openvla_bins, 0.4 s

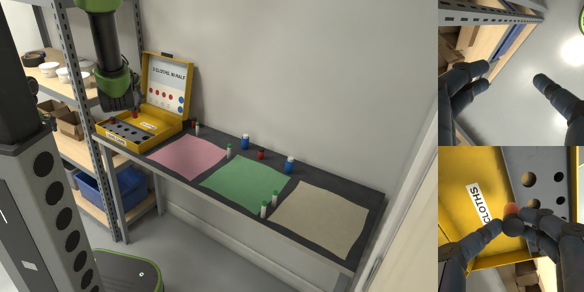R -379 -173 1324, -1 84 54, -73 36 -58, 16, tips 0 -17 145, 12 17 146, -12 16 146. L -695 -43 1212, 2 48 88, -7 88 -48, 50, tips 0 34 145, 12 -32 147, -12 -32 147. Base. Camera 718, 2 -84 -54

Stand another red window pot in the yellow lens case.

85 130 138 129 117 122 2 128 128 128 128 128 128 128 128 128 128 128 128 128 128 128 101 128 128 128 128 128 128 128 128 128 128 128 128
